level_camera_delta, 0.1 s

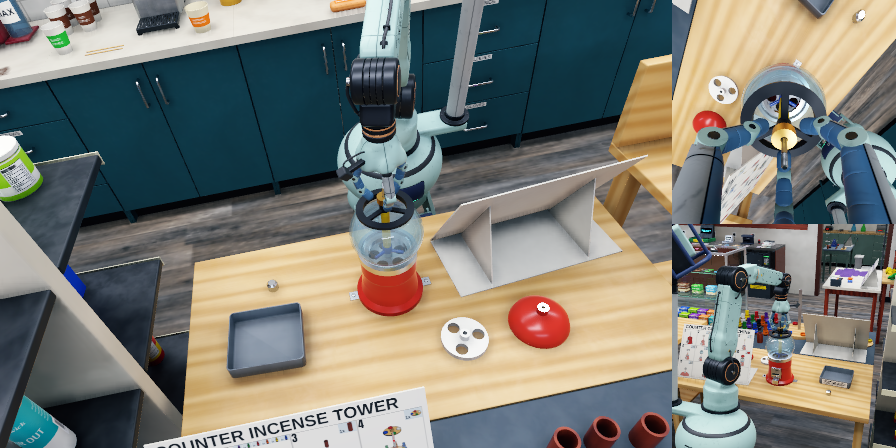R 19 629 700, 0 100 2, -20 -2 98, 41, tips 0 -28 146, 25 14 146, -25 14 146. Base. Camera 939, -8 70 71, 99 12 0

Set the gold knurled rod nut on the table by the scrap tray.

R500500500500500500492t500504500i496498500m504498500 B500500500
